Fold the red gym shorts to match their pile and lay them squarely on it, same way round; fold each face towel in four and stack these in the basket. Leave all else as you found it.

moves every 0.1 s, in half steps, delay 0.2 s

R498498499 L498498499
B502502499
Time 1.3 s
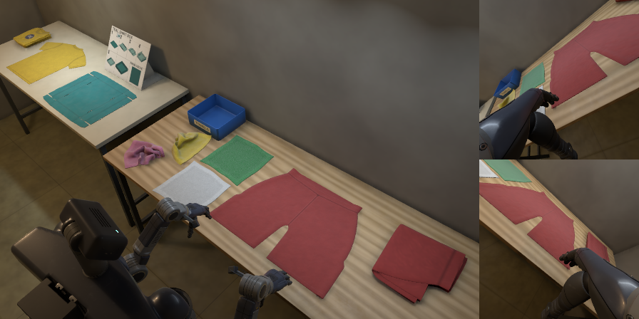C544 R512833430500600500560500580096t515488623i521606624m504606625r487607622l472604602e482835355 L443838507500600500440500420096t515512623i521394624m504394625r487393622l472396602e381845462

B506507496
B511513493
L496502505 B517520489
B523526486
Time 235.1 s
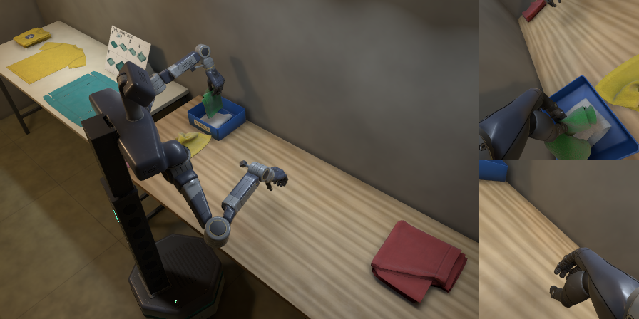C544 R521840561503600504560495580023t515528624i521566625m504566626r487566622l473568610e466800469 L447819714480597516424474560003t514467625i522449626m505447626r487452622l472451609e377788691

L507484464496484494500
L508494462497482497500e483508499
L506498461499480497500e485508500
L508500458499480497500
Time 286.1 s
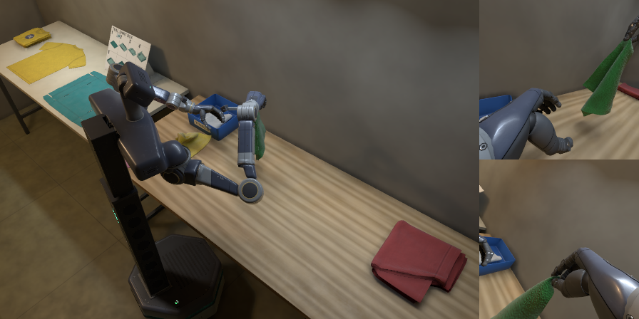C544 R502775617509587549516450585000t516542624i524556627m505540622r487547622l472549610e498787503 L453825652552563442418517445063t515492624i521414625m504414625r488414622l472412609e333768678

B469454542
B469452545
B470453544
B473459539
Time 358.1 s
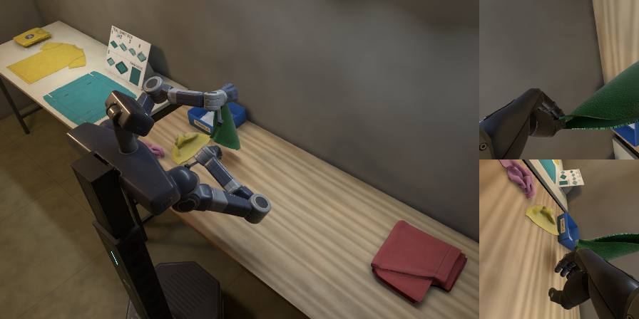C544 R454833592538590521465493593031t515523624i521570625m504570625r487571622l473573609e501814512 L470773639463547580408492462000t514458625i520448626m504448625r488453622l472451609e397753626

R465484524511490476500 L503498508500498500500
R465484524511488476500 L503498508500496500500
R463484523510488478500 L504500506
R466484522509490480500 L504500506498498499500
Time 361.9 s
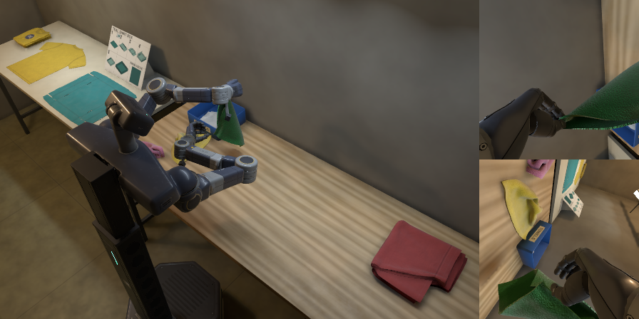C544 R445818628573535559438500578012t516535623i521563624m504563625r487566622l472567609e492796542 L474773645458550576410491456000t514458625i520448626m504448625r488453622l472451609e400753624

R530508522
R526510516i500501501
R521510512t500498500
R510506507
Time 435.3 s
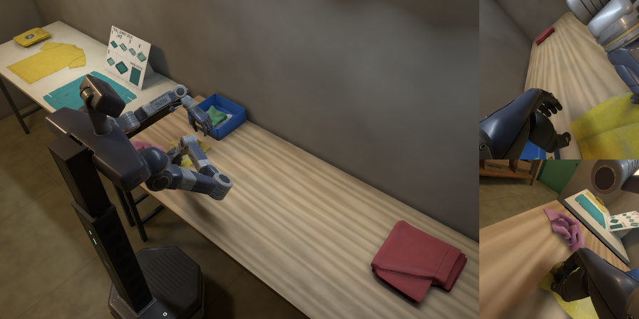C544 R400868624500600500420500561003t515535625i521553626m504552626r487547622l472549609e463823545 L432845663500600500417500556046t515484624i521423625m504422625r487422622l473420610e344817653

L499516497500488500500t500497500i500502500m500503500r500503500l500501500
L497522497500482500500t501493499i500503500m500502499l500502500
L497526497500478500500t501487498i500508499m500505499
L497530497500476500500t500499500i500501500m500501500
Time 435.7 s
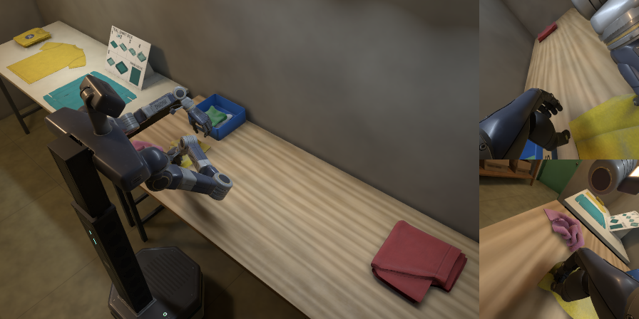C544 R400868624500600500420500561003t515535625i521553626m504552626r487547622l472549609e463823545 L432849663500600500413500549039t515479624i521425625m504425625r487425622l473422610e343820651

L497532497500474500500t499505501
L497532497501472498500e479524484
L497532497503470499500
L497532497502470501500t500502500
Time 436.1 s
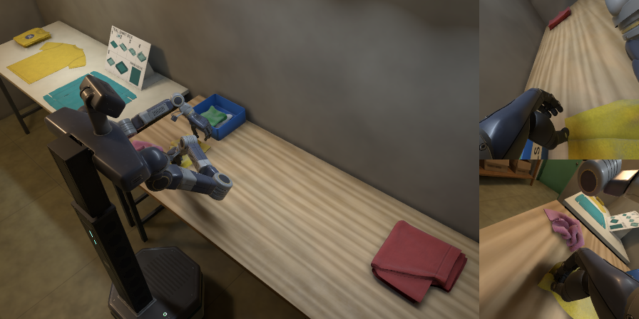C544 R400868624500600500420500561003t515535625i521553626m504552626r487547622l472549609e462823545 L431856663500600499405501530037t515478624i521427625m504427625r487425622l473423610e338826647

L499532497500470500500
L499532497500474500500
L497528497500480500500
L496524498500488500500
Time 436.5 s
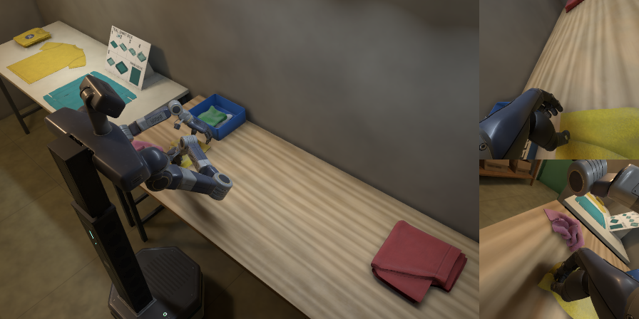C544 R400868624500600500420500561003t515535625i521553626m504552626r487547622l472549609e463823545 L431864663500600500400500508039t515480624i521426625m504426625r487425622l473423610e335832642

L496522498500494500500
L496520498500496500500
L498516499
L498512499
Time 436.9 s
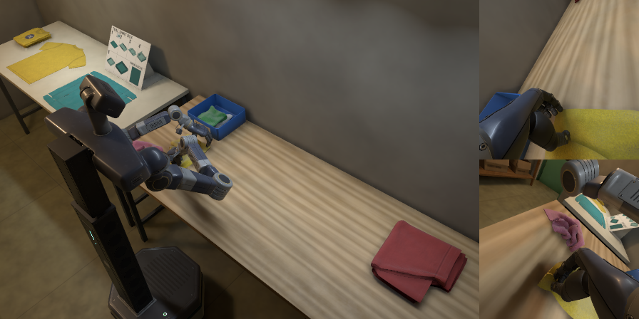C544 R400868624500600500420500561003t515535625i521553626m504552626r487547622l472549609e463823545 L430869663500600500400500501039t515480624i521426625m504426625r487425622l473423610e334834639

L499510497502498501500
L499506497
L499502497500500500500
Lm500499500
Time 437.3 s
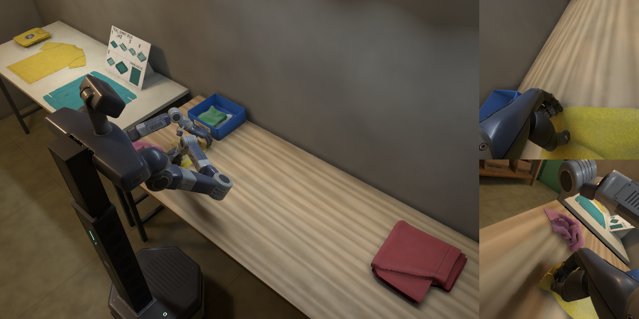C544 R400868624500600500420500561003t515535625i521553626m504552626r487547622l472549609e463823545 L430871663500600500400500500038t514480624i521427625m504426625r487425622l473423610e334835638

hold
Lt501496500i500503500m500504500r500504500l500503500
Li500504500r500505500
Lt500496500r500505500l500503500
Lt500496500i500504500m500504500r500505500l500504500
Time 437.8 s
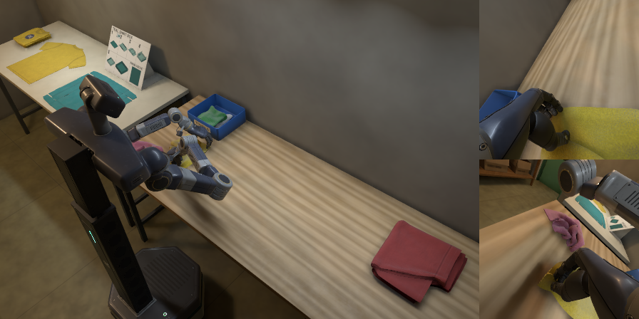C544 R400868624500600500420500561003t515535625i521553626m504552626r487547622l472549609e462823545 L430871663500600500400500500035t515478624i521428625m504429625r488428622l472426610e334835638

Lt500496500i500504500m500504500r500505500l500504500
Lt500496500m500504500r500505500l500504500
Lt500496500i500504500m500504500r500505500l500505500
Lt500495500i500504500m500504500r500505500l500505500
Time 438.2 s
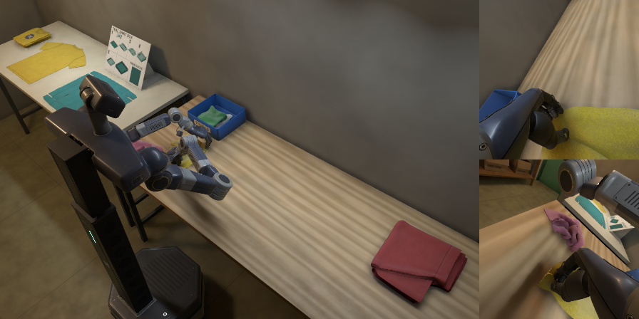C544 R400868624500600500420500561003t515535625i521553626m504552626r487547622l472549609e463823545 L430871663500600500400500500027t515475624i521433625m504433625r488434622l472430610e334835638

Lt500495500i500504500m500504500r500505500l500506500
Lt500495500i500504500m500504500r500505500l500506500
Lt500495500i500504500m500504500r500505500l500506500
Lt500494499i500504500m500504500r500505500l500506500
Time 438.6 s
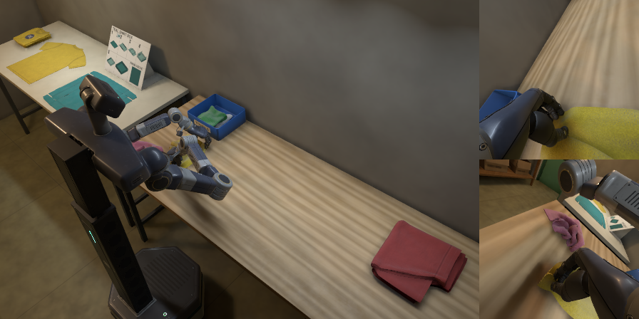C544 R400868624500600500420500561003t515535625i521553626m504552626r487547622l472549609e463823545 L430871663500600500400500500019t515471625i521437625m504438625r488440622l472437610e334835638

Li500505500m500504500r500505500l500506500
Lt500494500i500505500m500504501r500505500l500506500
Li500505500m500504500r500505500l501506499
Lt500496500i500505500m500505500r500506500l501506499
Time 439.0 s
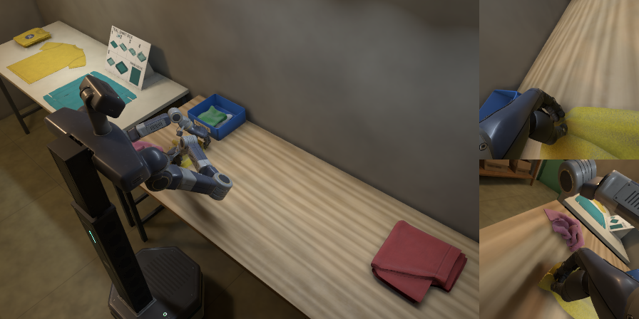C544 R400868624500600500420500561003t515535625i521553626m504552626r487547622l472549609e463823545 L430871663500600500400500500009t515466624i521442625m504443625r487446622l472444610e334835638

Lt500494500i500505500m500505500r500505500l500505500
L498504499t500493500i500506500l500503500
Li500506499m500505500
Lt500494499i500507498m500505500
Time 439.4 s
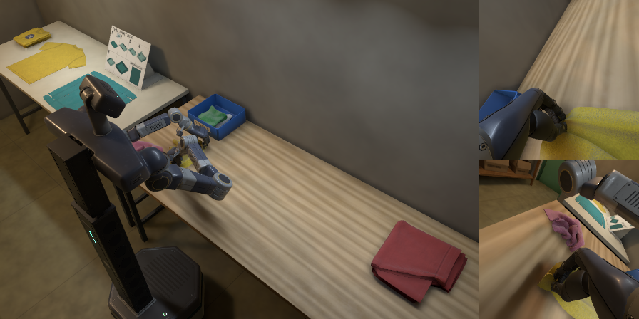C544 R400868624500600500420500561003t515535625i521553626m504552626r487547622l472549609e463823545 L431871663500600500400500500001t515463626i521446626m504448625r487452622l472451609e334835638

Li500504498m500501499
Lt501482494i499510497m500503498
Lt503470488i498516494m501506496
Lt504463482i498521491m501509495
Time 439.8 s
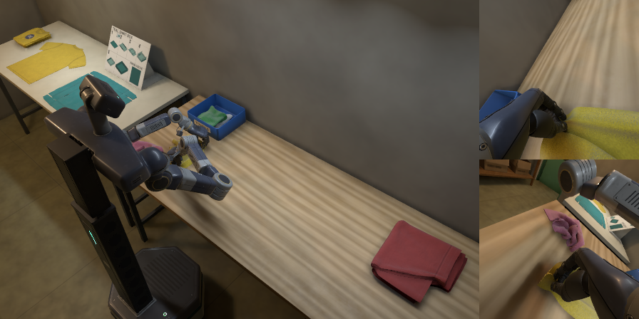C544 R400868624500600500420500561003t515535625i521553626m504552626r487547622l472549609e462823545 L431871663500600500400500500000t515463626i521447626m504449625r487453622l472451609e334835638

hold
Li499520491
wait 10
R501494498e505490502 L498496499
R501486498500502500500 L499486497
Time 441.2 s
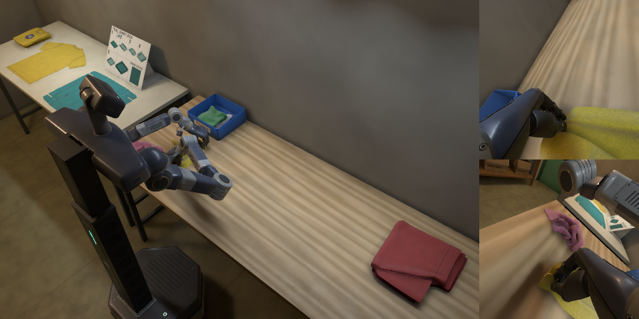C544 R400868624500600500420500561003t515535625i521553626m504552626r487547622l472549609e463823545 L430871663500600500400500500000t514462626i521448626m504449625r487453622l472451609e334835638

R501480498 L499474497
R499476497500504500500 L500466496
R500476496500504500500 L502464496
R500476496500504500500 L502466496
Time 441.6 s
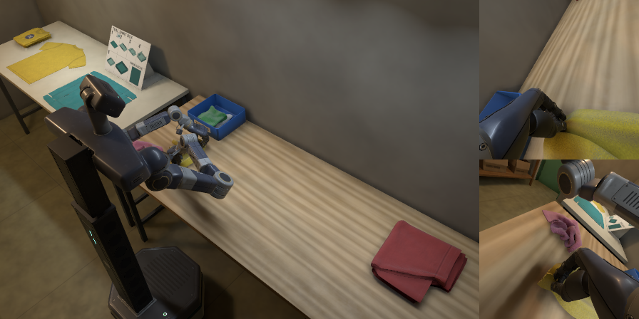C544 R401864624500600500422500562003t515535625i521553626m504552626r487547622l472549609e464821545 L430866662500600500400500500000t514462626i521448626m504449625r487453622l472451609e334834640

R501480498500504500500 L501470498
R500484500 L499476497
R499490497 L499486497
R499496497
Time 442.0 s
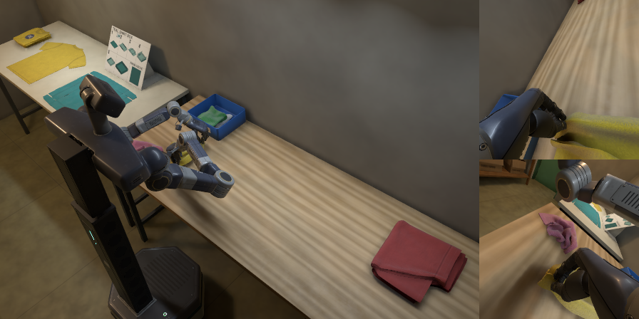C544 R401860624500600500423500564003t515535625i521553626m504552626r487547622l472549609e465819546 L431859662500600500400500500000t514461626i521448626m504449625r487453622l472451609e335832642

hold
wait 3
R499500497500502500500
L501500498
hold
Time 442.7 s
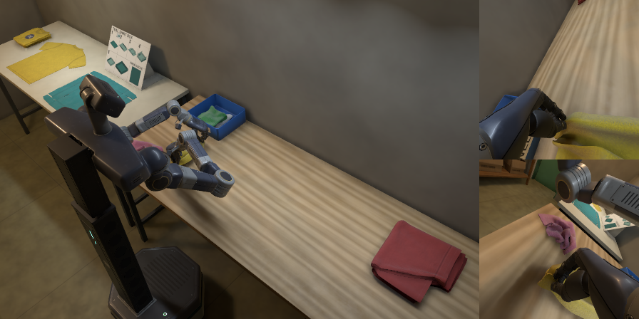C544 R401860624500600500423500564003t515535625i521553626m504552626r487547622l472549609e465819546 L431859662500600500400500500000t514461626i521448626m504449625r487453622l472451609e335832642

hold
hold
R499486493501498498500 L497486497e498492510
R499474488501496498500 L494472493500498500500
R499466487500496500500 L493464490
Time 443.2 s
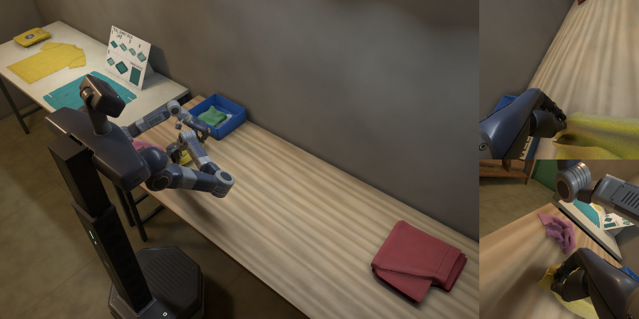C544 R401859624500600500423500564003t515535625i521553626m504552626r487547622l472549609e465819546 L431859662500600500400500500000t514461626i521448626m504449625r487453622l472451609e335831643

R500462485500496500500 L496460489500498500500
R502460481500496500500 L497456488500498500500
R505456480498496499500e516478498 L498454486500498500500
R507452479500494500500e518474499 L500450485500498500500
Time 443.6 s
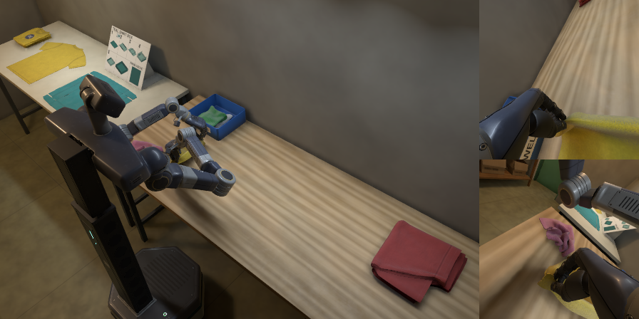C544 R401852621500600500421500562003t515535625i521553626m504552626r487547622l472549609e467816545 L430851660500600500400500498000t514461626i521448626m504449625r487453622l472451609e335829645

R510450478500494500500e517474497 L502448486500496500500
R512446479499494502500 L504446486
R513444480500492500500 L506444487500498500500
R518444480 L511440485500498500500
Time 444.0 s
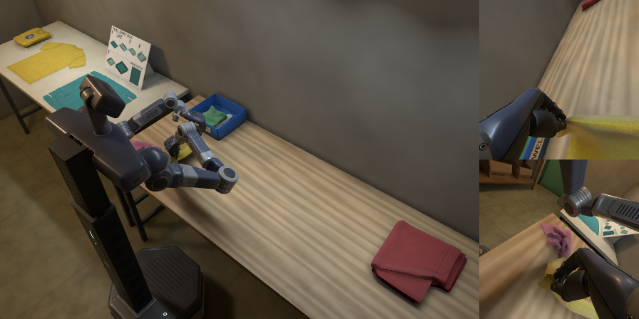C544 R403841617500600500419500559003t515535625i521553626m504552626r487547622l472549609e471811545 L430840658500600500400500496000t514461625i521448626m504449625r487453622l472451609e338825648

R522440479498498499500 L517438486
R527436479 L523436482
R529434480e517466490 L529436478e540450522
R532436477e516468488 L535438476
